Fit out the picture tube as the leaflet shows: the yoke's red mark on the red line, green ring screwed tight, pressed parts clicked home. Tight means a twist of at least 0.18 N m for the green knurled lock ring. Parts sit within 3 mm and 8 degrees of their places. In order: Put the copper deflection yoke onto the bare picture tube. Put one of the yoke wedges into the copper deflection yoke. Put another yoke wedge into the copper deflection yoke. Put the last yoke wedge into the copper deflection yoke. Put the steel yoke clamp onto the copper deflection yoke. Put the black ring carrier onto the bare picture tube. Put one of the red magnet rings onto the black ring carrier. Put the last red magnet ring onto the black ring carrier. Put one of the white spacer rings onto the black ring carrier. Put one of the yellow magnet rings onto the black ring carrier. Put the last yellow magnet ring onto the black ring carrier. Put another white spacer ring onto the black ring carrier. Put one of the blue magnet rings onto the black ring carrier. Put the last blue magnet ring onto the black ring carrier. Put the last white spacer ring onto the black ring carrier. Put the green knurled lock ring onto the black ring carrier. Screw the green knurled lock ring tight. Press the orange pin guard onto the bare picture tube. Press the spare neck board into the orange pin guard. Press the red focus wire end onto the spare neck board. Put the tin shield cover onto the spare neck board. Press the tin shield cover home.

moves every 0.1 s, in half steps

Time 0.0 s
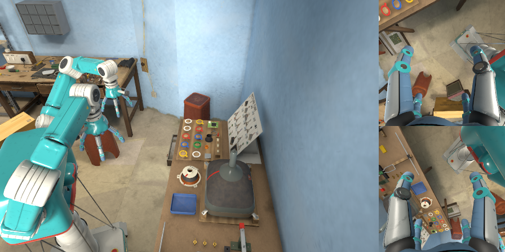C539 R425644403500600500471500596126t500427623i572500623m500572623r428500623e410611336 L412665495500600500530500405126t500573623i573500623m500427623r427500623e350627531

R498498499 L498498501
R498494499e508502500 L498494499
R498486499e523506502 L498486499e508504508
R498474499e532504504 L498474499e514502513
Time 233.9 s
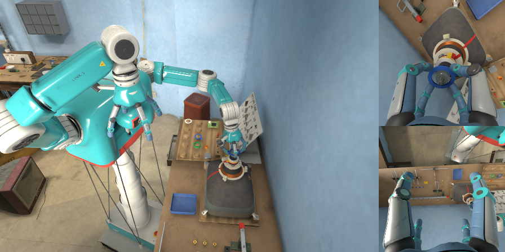C539 R469594372500600500581500559126t500427623i572500623m500572623r428500623e410574346 L555688434518597485402517497047t500529623i530500623m500469623r470500623e527637513

L499516502
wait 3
L498496501
hold
L496496501
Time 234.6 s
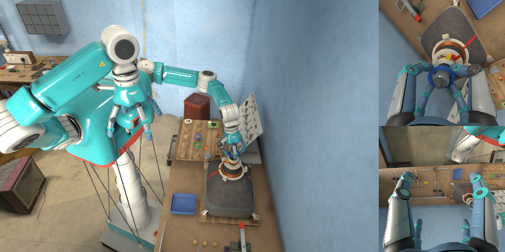C539 R469594372500600500581500559126t500427623i572500623m500572623r428500623e410574346 L555689435518597485402517496047t500529623i530500623m500469623r470500623e527639513

hold
L499496502
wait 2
Lt500495499i492499497m500510497r509499497
L496500501501508498500
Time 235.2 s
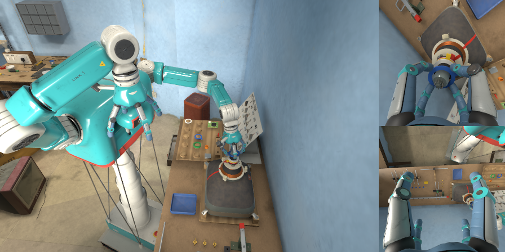C539 R469594372500600500581500559126t500427623i572500623m500572623r428500623e410574346 L555689435518597485402517497047t500530623i530500622m500469622r470500623e527639513

L494504502503516497500i492499497r509499497
L494506502501514498500i492499498r509499498
L498504501i492499498m500509498r508499498
L502500499
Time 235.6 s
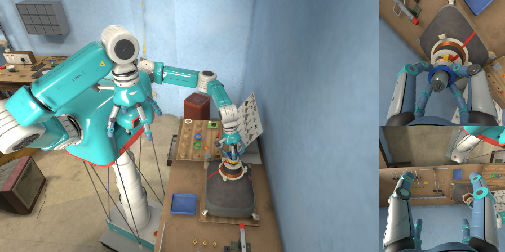C539 R469594372500600500581500559126t500427623i572500623m500572623r428500623e410574346 L555691435518597484402519505047t500530623i530500622m500469622r470500623e527639514

L503498497i492499498r509499498
L503498495506500509500i492499498r509499497
L501500498515500517500
L501502498520500522500
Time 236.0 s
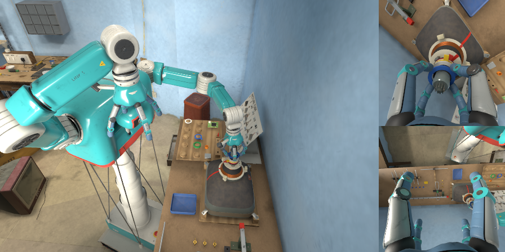C539 R469594372500600500581500559126t500427623i572500623m500572623r428500623e410574346 L556691434510599491401510506047t500530623i530500622m500469623r470500623e526639509

L501502498521500524500
L499502498515500517500
L496502501
L495504503
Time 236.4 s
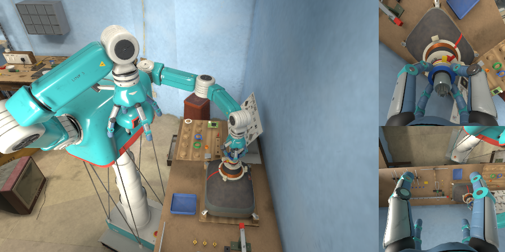C539 R469594371500600500581500559126t500427623i572500623m500572623r428500623e410574346 L555693434500600500400500507047t500530623i530500622m500469623r470500622e523638499

L497506503
L499506502
L498506501
L498504501
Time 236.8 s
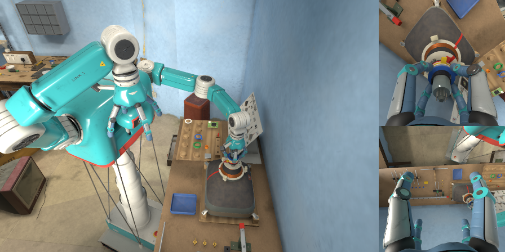C539 R469594372500600500581500559126t500427623i572500623m500572623r428500623e410574346 L555695434500600500400500506047t500530623i530500622m500469623r470500622e524639500

L498504501
L498502501
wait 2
Lt500497499i495500499m500506498r505500499
Lt500499500i499500500m500501500r501500500
Lt500501500i501500500m500499500r499500500
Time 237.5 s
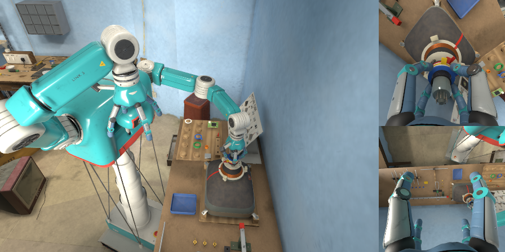C539 R469594372500600500581500559126t500427623i572500623m500572623r428500623e410574346 L555695434500600500400500506048t500530623i531500623m500469623r469500623e523639500

Lt500503500i503500500m500498500r498500500
Lm500498500r498500500
hold
L498486501500498500500t500506500i505500500m500494500r494500500
L498460501500494500500m500495500
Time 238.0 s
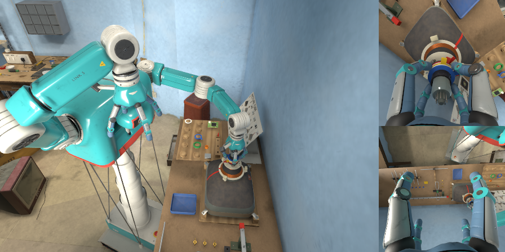C539 R469594372500600500581500559126t500427623i572500623m500572623r428500623e410574346 L555695434500600500400500506054t500534623i534500623m500466623r467500623e524639500

L498434507500484500500t500505500i505500500
L492414525500470500500
L483422552500460500500
L472466590500456500500r499500500
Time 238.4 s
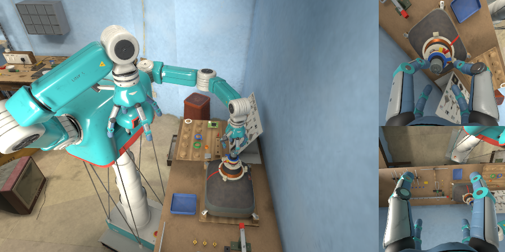C539 R469594371500600500581500559126t500427623i572500623m500572623r428500623e410574346 L554679440500600500401500486063t500538623i538500623m500462623r462500623e526631507

L464510615500454500500
L462546615501456502500
L462564607501456502500
L461570603500456500500
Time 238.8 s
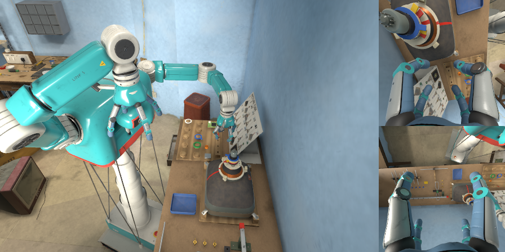C539 R469594372500600500581500559126t500427623i572500623m500572623r428500623e410574346 L546688464500600500412500453063t500538623i538500623m500462623r462500623e527637535

L461572605500456500500
L463574605501456502500
L463574605501456502500
L463574603500458500500
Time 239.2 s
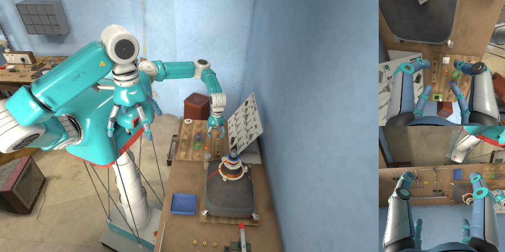C539 R469594372500600500581500559126t500427623i572500623m500572623r428500623e410574346 L538704488499600500432499426063t500538623i538500623m500462623r462500623e520642558

L463574605502458499500
L463574605502456499500
L463572605500456500500
L463572605500456500500
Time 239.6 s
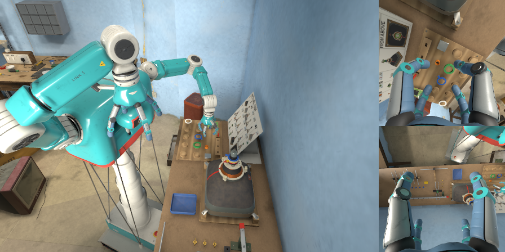C539 R469594372500600500581500559126t500427623i572500623m500572623r428500623e410574346 L530721511500600500461500408063t500538623i538500623m500462623r462500623e509644576

L463572603500458500500
L465574602500458500500
L467574602500456500500
L467576595500456500500
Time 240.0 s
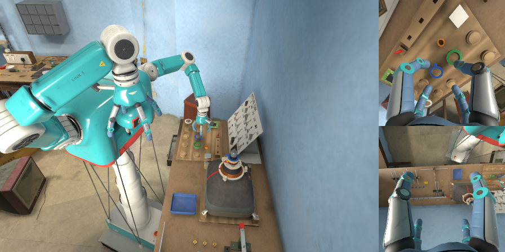C539 R469594372500600500581500559126t500427623i572500623m500572623r428500623e410574346 L523738533499600499493499400063t500538623i538500623m500462623r462500623e498643587

L473576577502462499500
L483570546502470499500
L492552519500480500500
L499522504500490500500
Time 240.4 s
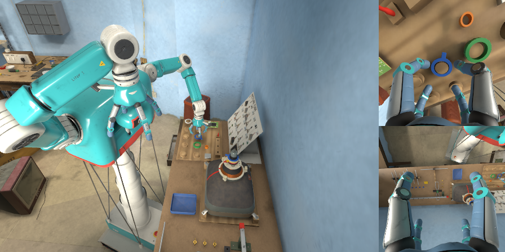C539 R469594372500600500581500559126t500427623i572500623m500572623r428500623e410574346 L519753545499600500517500401063t500538623i538500623m500462623r462500623e493648589

L500504500
hold
hold
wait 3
L499498498
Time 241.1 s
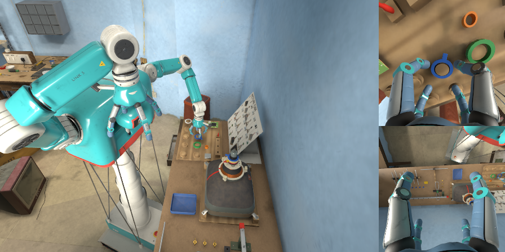C539 R469594372500600500581500559126t500427623i572500623m500572623r428500623e410574346 L519754545499600500518500402063t500538623i538500623m500462623r462500623e493649589

hold
hold
L499516502
L498532501500502500500
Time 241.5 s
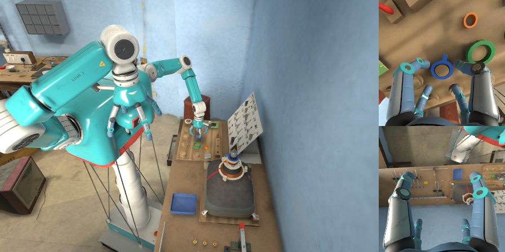C539 R469594372500600500581500559126t500427623i572500623m500572623r428500623e410574346 L519756545499600500518500402063t500538623i538500623m500462623r462500623e493651589

L498534501
L498526501
L498512501
L498502501
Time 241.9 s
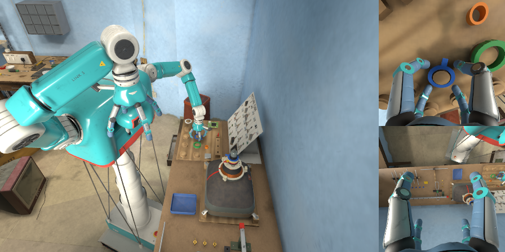C539 R469594372500600500581500559126t500427623i572500623m500572623r428500623e410574346 L519762545499600500517500401063t500538623i538500623m500462623r462500623e493655587

hold
Lt500496500i496500500m500503500r504500500
Lt500495500m500504500
Li496500500r504500500
